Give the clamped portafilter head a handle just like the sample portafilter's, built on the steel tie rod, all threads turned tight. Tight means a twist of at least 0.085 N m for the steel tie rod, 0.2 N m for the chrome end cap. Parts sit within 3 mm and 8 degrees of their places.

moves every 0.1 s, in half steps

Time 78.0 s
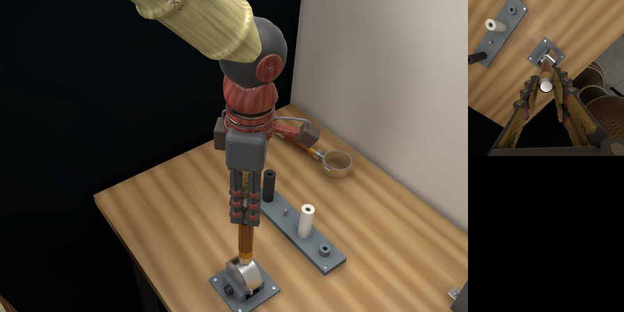C543 R507641374500600500479500402024e437503336

R496504500500568500500
R496504500500592500500
R497504499500604500500
R496504500500606500500
R496504500500606500500
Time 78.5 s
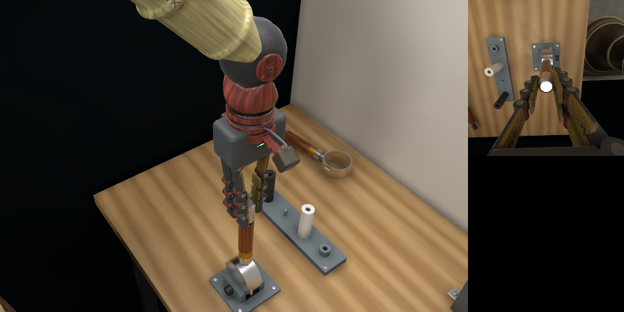C543 R507642374500600500413500450024e437503336

R496504500502606499500
R496504500502608499500
R496504500502608499500
R496504500500606500500
R496504500501606502500
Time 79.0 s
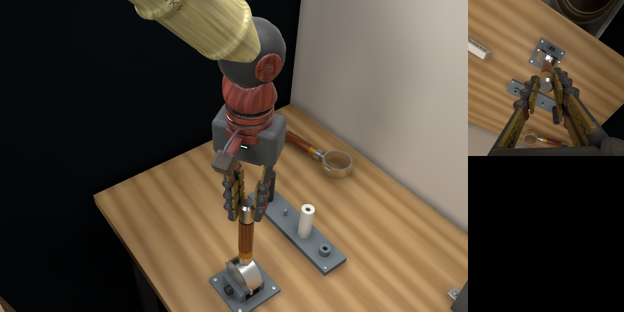C543 R507642374500600499411501546024e437503336

R496504500503606501500
R496504500502608499500
R496504500502608499500
R496504502502606499500
R496504502502606499500
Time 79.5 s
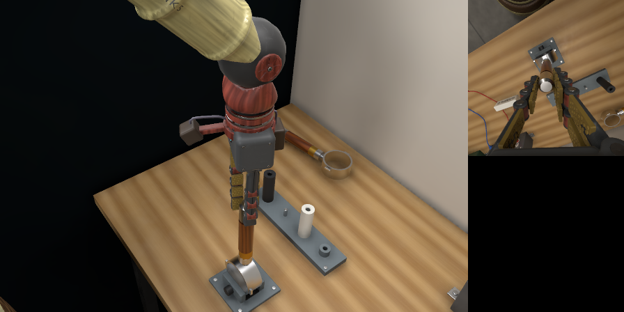C543 R507642374500600499482501598024e437503336

R496504502503606501500
R496504502502608499500
R496504502502608499500
R496504502502606499500
R496504502502606499500
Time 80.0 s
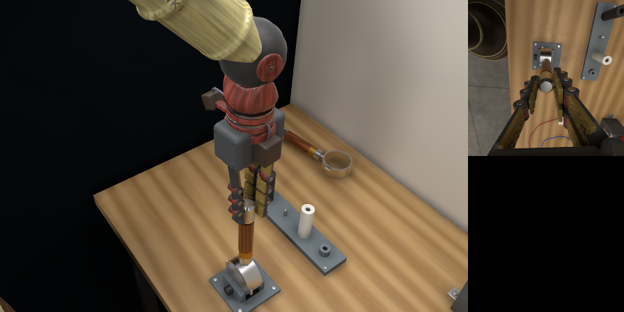C543 R507642374500600499580501560024e437504336

R496504502502606499500
R496504502502608499500
R496504502501608497500
R496504502501606497500
R498502501502606499500
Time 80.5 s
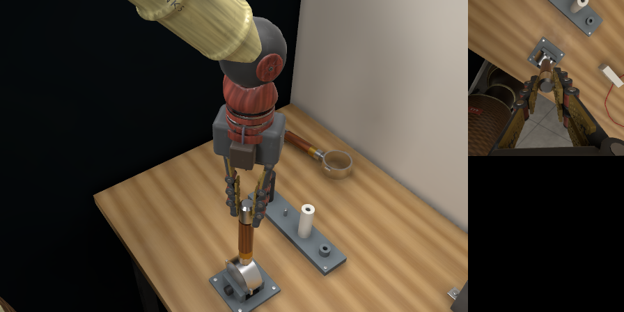C543 R506642374500600499593500464024e437504336

R498502501502600499500
R498502501501562497500
R498502501501522497500
hold
hold
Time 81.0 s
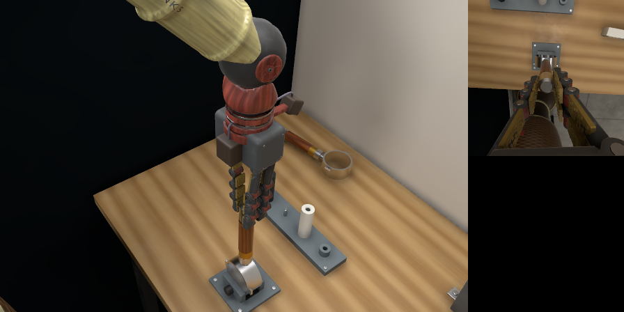C543 R506642374500600500566500425024e437504336

R497502499500500500510
R497500499500500500509
R497498499
R497496499500490500500
R496494500500452500500
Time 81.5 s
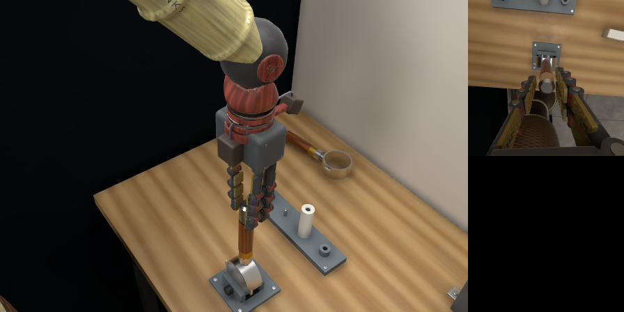C543 R507642374499600500571500430033e437504336

R497494499502412499500
R497496497500394500500
R497496497500390500500
R497496499500390500500
R498496501500390500500
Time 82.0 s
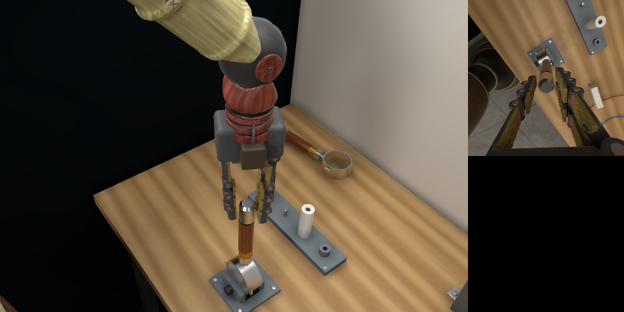C543 R506642374500600500598500522033e436504336

R498498501500390500500
R499498498500390500500
R499496498500390500500
R497496499500390500500
R497496499500390500500
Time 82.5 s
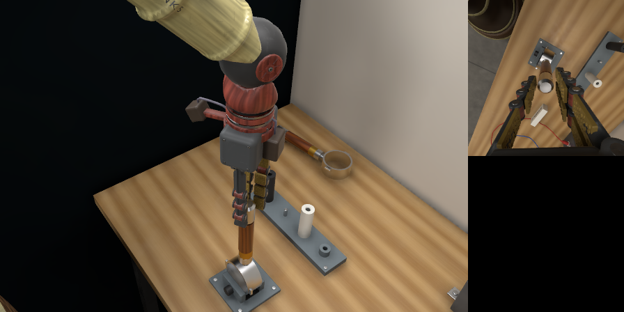C543 R506642374500600500530500595033e436504336

R497496499499390498500
R497496499499390498500
R497498499500390500500
R499498498500390500500
R499498498498390501500
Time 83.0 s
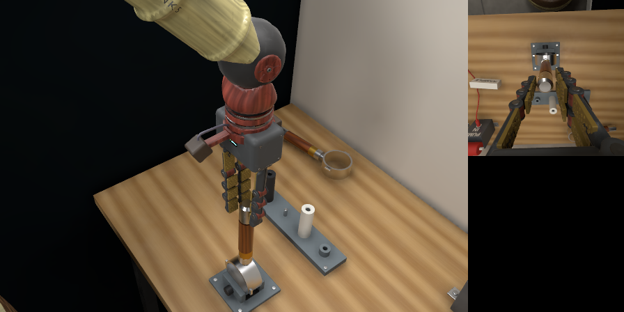C543 R506642374500600500433500574033e436504335

R497496499498390501500
R497496499500390500500
R497496499500390500500
R497498499500390500500
R497498499500390500500
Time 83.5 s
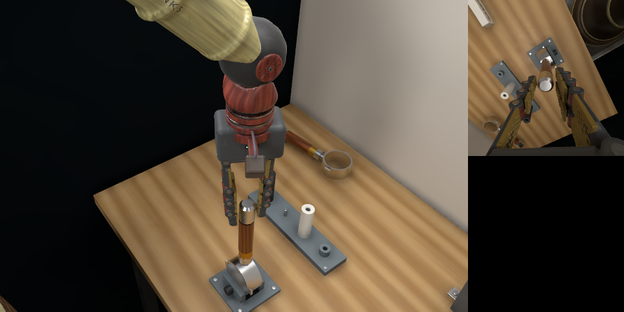C543 R506642374500600500402500480033e436504336

R497498499500390500500
R497496499500390500500
R497496499499390498500
R497496499499390498500
R497496499500390500479
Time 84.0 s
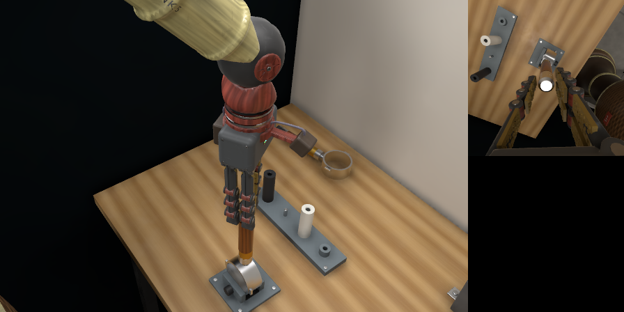C543 R506642374500600500468500405033e436504335

R497496499500390500500
R497498499500398500500
R497498499500436500500
R497496499500478500500
hold
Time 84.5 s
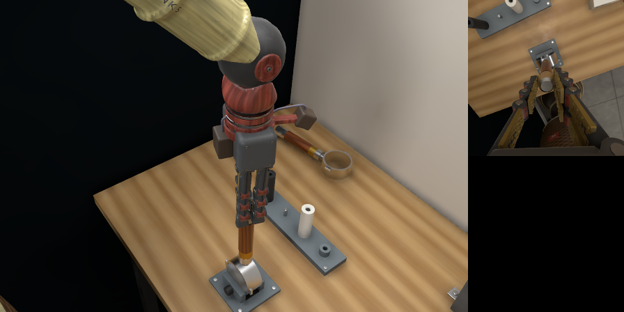C543 R506642374500600500527500404024e436504335

hold
R498496501
hold
hold
R498496501500546500500
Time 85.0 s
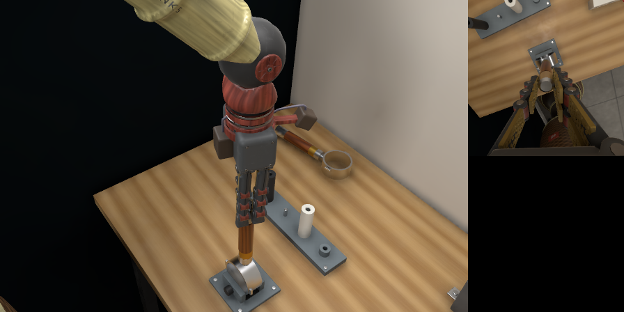C543 R506642374500600500527500404024e436504335

R498496501500592500500
R497496499500610500500
R497496499502610499500
R497496499500610500500
R497496499500610500500
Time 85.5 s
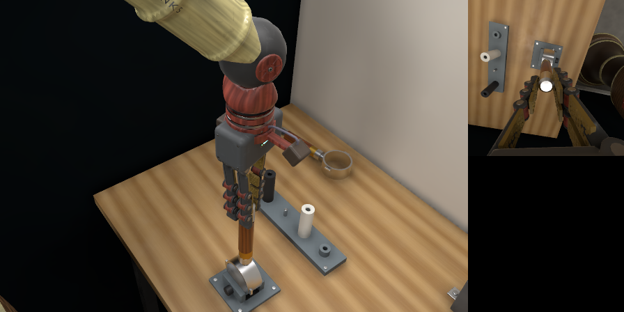C543 R507642374500600500429500430024e436504335

R497496499500610500500
R497496499502610499500
R496496500502610499500
R496496500500610500500
R496496500500610500500
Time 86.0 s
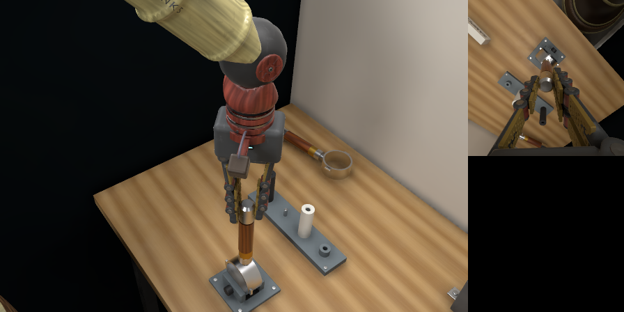C543 R507642374500600500403500526024e436504335

R496496500500610500500
R496496500502610499500
R496496500502610499500
R496496500500612500500
R496496500500612500500
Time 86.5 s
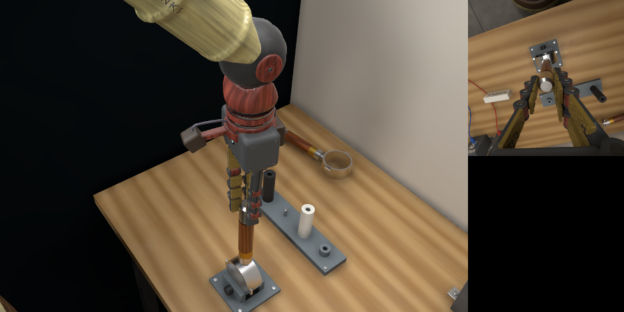C543 R507642374500600499474501597024e436505335

R496496502502610499500
R496496502502610499500
R496496502502610499500
R496496502502610499500
R496496502502610499500
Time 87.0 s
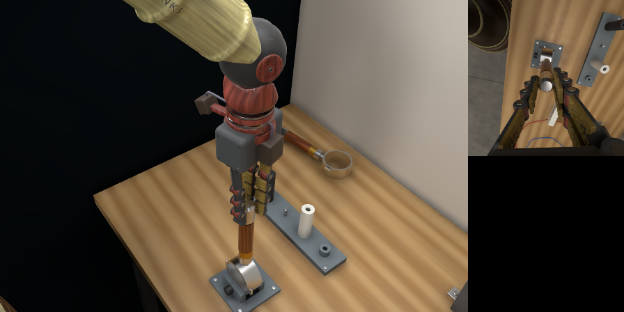C543 R507642373500600499570501571024e436505335

R496496502502610499500
R496496502502610499500
R496496502502610499500
R496496502502610499500
R496496502501610497510
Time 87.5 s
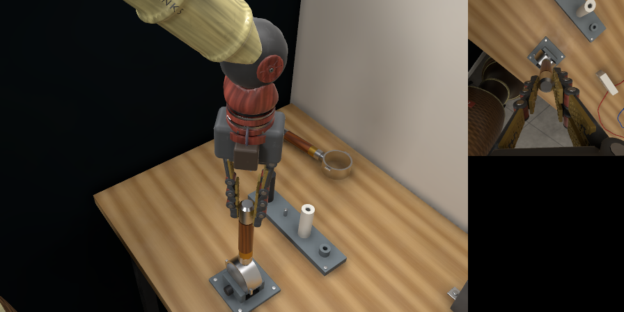C543 R506642374499600500597500475024e436505335

R496496502501610497509
R498496501502602499500
R498496501502564499500
hold
R497498499499504498500
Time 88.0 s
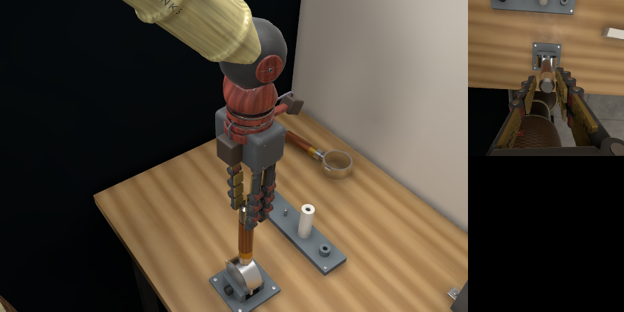C543 R506642374500600500566500425033e436505335

hold
hold
R497496499
hold
Re515496509
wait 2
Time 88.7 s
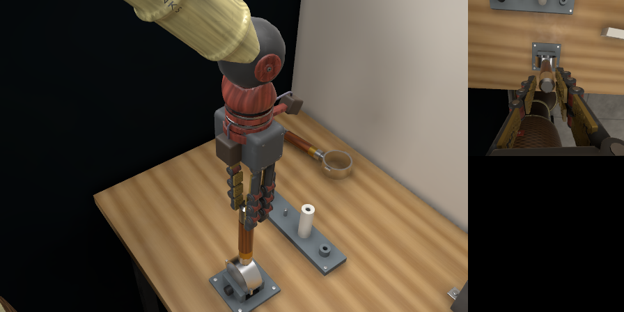C543 R506642374500600500566500425033e436504336

R497498499500454500500
R497496499500406500500
R497496499500390500500
R497496499500390500500
R497498499500390500500
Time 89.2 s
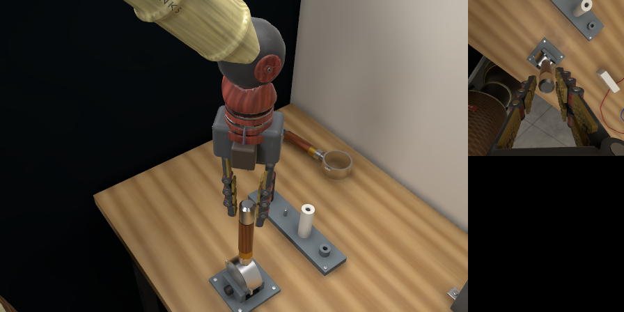C543 R506642374500600500600500491033e436504335

R497498499498390501500
R497496497498390501500
R497496499500390500500
R497496499500390500500
R497498499500390500500
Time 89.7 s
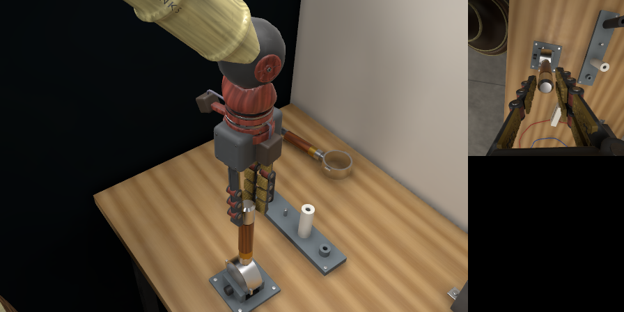C543 R506642374500600500558500581033e436504335

R499498498500390500500
R499496498500390500500
R497496499500390500500
R497496499500390500500
R497498499499390498500
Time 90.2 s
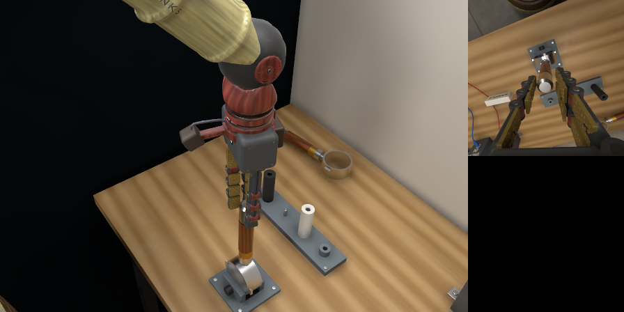C543 R506642374500600500459500591033e436504335

R499496498499390498500
R497496499498390501500
R498496501498390501500
R498498501500390500500
R497496499500390500500
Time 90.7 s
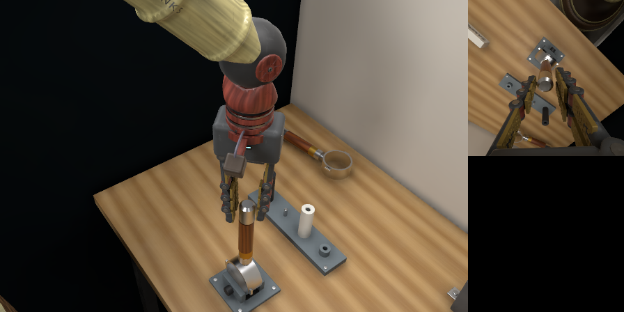C543 R506642374500600500401500511033e436505336

R499496498500390500500
R499496498500390500500
R497498499500390500500
R497496499500390500500
R497496499500390500500
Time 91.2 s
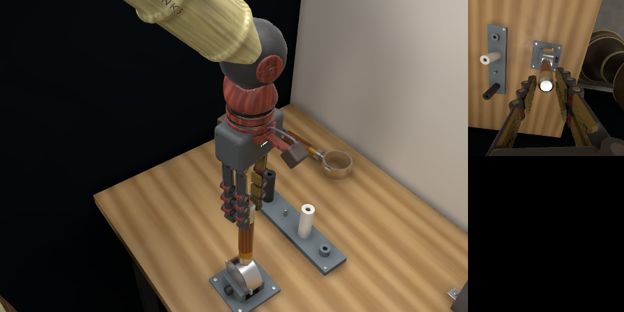C543 R506642374500600500441500420033e436505335

R497496499500390500479
R497498499500390500500
R497498499500398500500
R497496499500436500500
R497496499e507492506
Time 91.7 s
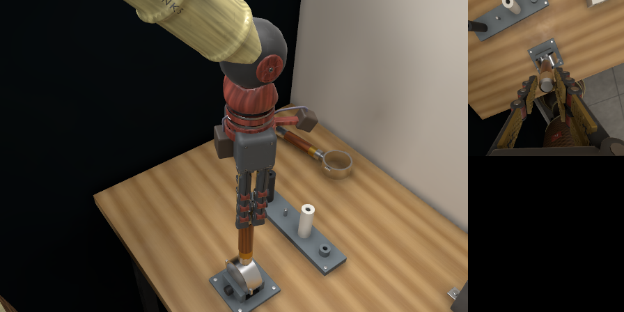C543 R506642374500600500526500403027e436505336

hold
hold
Re508494507
hold
hold
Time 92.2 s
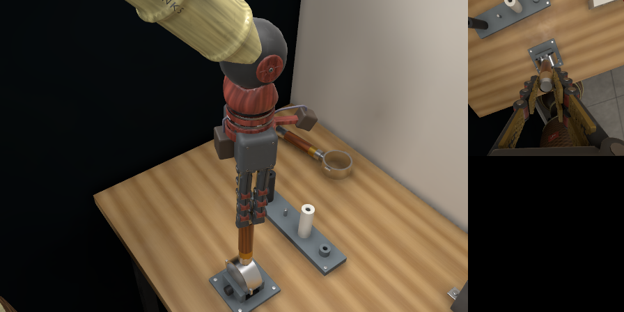C543 R506642374500600500527500404024e436504336

hold
R497496499501546497500
R497496499501592497500
R497496499500608500500
R497496499500610500500
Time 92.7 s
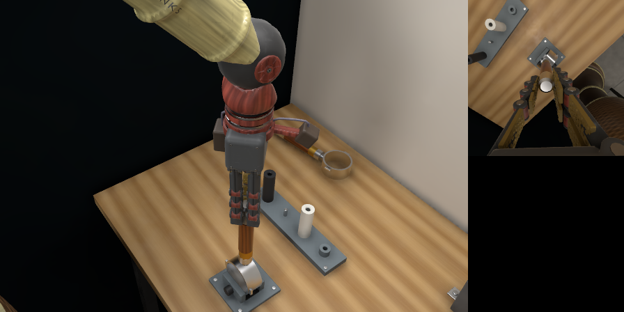C543 R506642374500600500483500401024e436504336

R497496499500610500500
R496496500500610500500
R496496500502610499500
R496496500502610499500
R496496500500610500500
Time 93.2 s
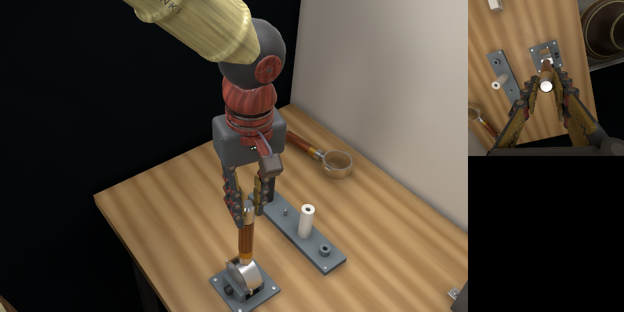C543 R507642374500600500403500475024e436504335

R496496500500610500500
R496496500502610499500
R496496500502610499500
R496496500503610501500
R496496500503610501500
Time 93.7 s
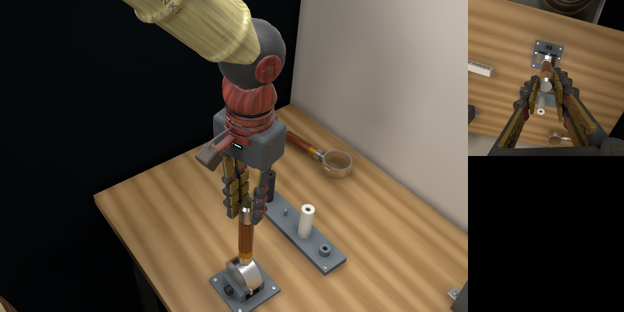C543 R507642374500600500429501571024e436505335

R496496502502612499500
R496496502503612501500
R496496502503610501500
R496496502502610499500
R496496502502610499500
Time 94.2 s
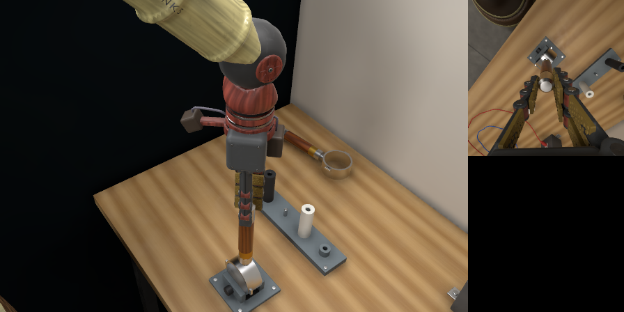C543 R507642374500600499526501597024e436505336

R496496502502610499500
R496496502502610499500
R496496502502610499500
R496496502502610499500
R496496502501610497500
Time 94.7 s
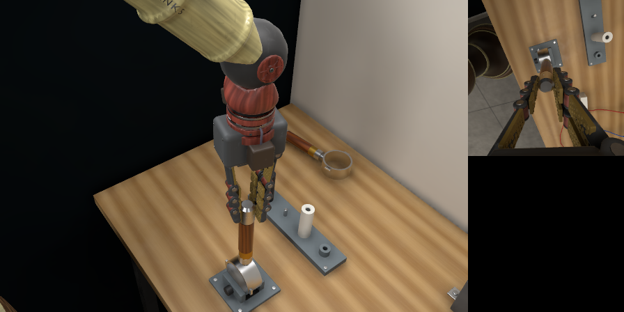C543 R506642374499600499596501527024e436505336

R496496502501610497500
R498496501501610497510
R498496501501610497509
R498496501501602497500
R497498499501564497500
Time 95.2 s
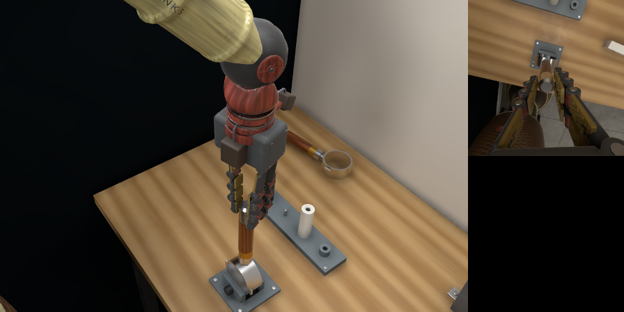C543 R507642374500600500574500432030e436505336

hold
R497496499500504500500
R497496499
Re511492506
hold
